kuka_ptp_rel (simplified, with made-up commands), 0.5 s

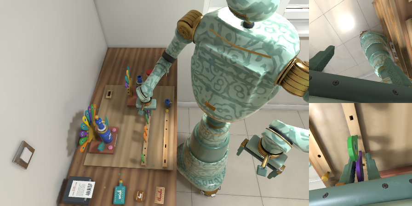R joints -9 29 -11 109 63 -112 14, 283 -310 81, 0 0 -100, 66 -75 0, 23. L joints 112 73 -110 138 126 -103 96, 291 288 387, 0 0 -100, 0 -100 0, 110. Torso joints 562. Base. Camera 709 253 1126, -39 -45 -80, -71 70 -5

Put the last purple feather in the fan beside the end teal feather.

R: PTP_REL {A1 0.33, A2 -0.26, A3 -0.54, A4 -0.68, A5 -0.79, A6 0.19, A7 0.00}
R: GRIP(6.7)
